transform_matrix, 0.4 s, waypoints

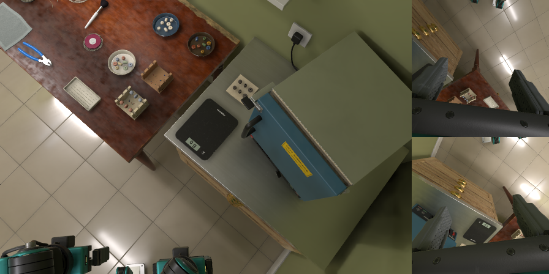R 241 -249 1288, 0 0 -100, 0 100 0, 94. L 283 -27 1337, 0 0 -100, 0 100 0, 94. Camera 340 -304 2085, 25 -2 -97, -8 -100 0
right matrix: -1.000 -0.002 0.000 0.241 -0.002 1.000 0.001 -0.249 0.000 0.001 -1.000 1.288; gripper: 0.094
left matrix: -1.000 -0.001 0.000 0.283 -0.001 1.000 -0.002 -0.027 0.000 -0.002 -1.000 1.337; gripper: 0.094

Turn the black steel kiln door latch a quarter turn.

right matrix: -0.899 0.290 0.328 0.311 0.328 0.943 0.063 -0.273 -0.290 0.164 -0.943 1.269; gripper: 0.077
left matrix: -1.000 -0.002 0.001 0.283 -0.002 1.000 -0.002 -0.027 -0.001 -0.002 -1.000 1.337
